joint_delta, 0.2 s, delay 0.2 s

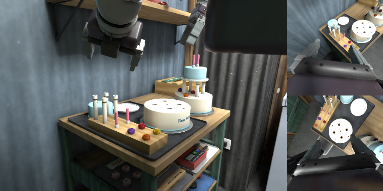R joints 14 8 18 132 -110 -23 -125, 374 -184 341, 29 31 -91, 72 -70 -1, 94. L joints 30 -14 81 110 115 55 -15, 362 168 292, 69 -46 -56, -67 -69 -27, 94. Torso joints 937. Base. Camera -15 465 323, 66 -71 -25, -73 -68 2

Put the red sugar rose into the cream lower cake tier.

R502500501500500499498500 L498499500501502499500500 B503493512
